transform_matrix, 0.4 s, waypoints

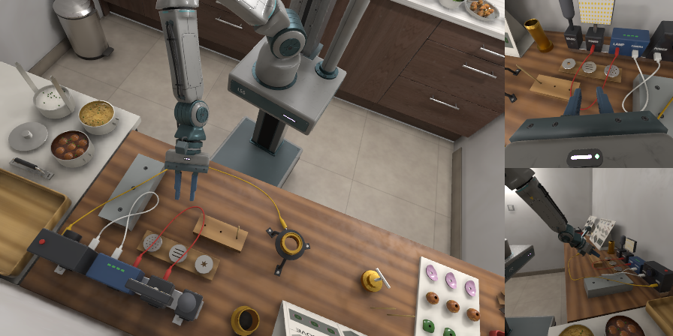R 617 26 116, 68 37 -64, 48 -88 1, 28. Base. Camera 842 254 881, -46 -14 -88, -51 85 14
matrix: 0.559 0.480 0.676 0.617 0.310 -0.877 0.366 0.026 0.769 0.005 -0.640 0.116; gripper: 0.028
base: 0.000 0.000 0.000

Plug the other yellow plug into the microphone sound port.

matrix: 0.519 0.658 0.546 0.530 0.456 -0.753 0.474 0.152 0.723 0.003 -0.691 0.100
